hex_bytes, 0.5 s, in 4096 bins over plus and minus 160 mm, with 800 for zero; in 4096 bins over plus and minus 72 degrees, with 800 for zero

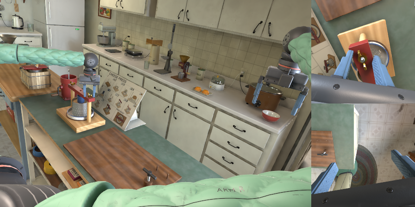R 435 234 640, 0 100 0, 88 0 -48, 110. L -321 524 1166, 0 100 0, -97 0 -25, 40. Base. Camera 749, 6 41 91, 99 -15 0

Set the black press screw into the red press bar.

7FE8048018008008000008A37B162A7FD8007EDA21800800800
